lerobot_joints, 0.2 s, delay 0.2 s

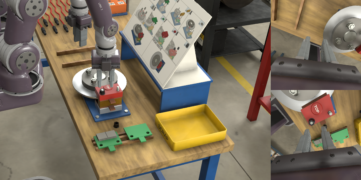R joints -12 15 28 117 -1 20 121, 356 -127 155, 1 0 -100, 95 -31 1, 30. L joints -8 14 24 120 -1 23 -159, 354 147 173, 0 1 -100, 21 -98 -1, 32. Torso joints 750. Base. Camera -112 -1325 1070, 35 72 -59, 91 -40 6
{"right_j1.pos": -12.0, "right_j2.pos": 14.8, "right_j3.pos": 27.7, "right_j4.pos": 117.1, "right_j5.pos": -1.0, "right_j6.pos": 20.0, "right_j7.pos": 120.9, "right_grip.pos": 32, "left_j1.pos": -8.4, "left_j2.pos": 13.5, "left_j3.pos": 23.5, "left_j4.pos": 120.3, "left_j5.pos": -0.8, "left_j6.pos": 22.8, "left_j7.pos": -158.8, "left_grip.pos": 34, "t1.pos": 749.8, "forward.pos": 0.0, "left.pos": 0.0, "turn_left.pos": 0.0}

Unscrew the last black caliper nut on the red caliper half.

{"right_j1.pos": -15.0, "right_j2.pos": 15.0, "right_j3.pos": 28.0, "right_j4.pos": 117.1, "right_j5.pos": 0.9, "right_j6.pos": 19.4, "right_j7.pos": 136.4, "right_grip.pos": 32, "left_j1.pos": -8.4, "left_j2.pos": 13.5, "left_j3.pos": 23.6, "left_j4.pos": 120.4, "left_j5.pos": -0.7, "left_j6.pos": 22.7, "left_j7.pos": -158.9, "left_grip.pos": 34, "t1.pos": 749.8, "forward.pos": -0.1, "left.pos": 0.1, "turn_left.pos": 0.0}
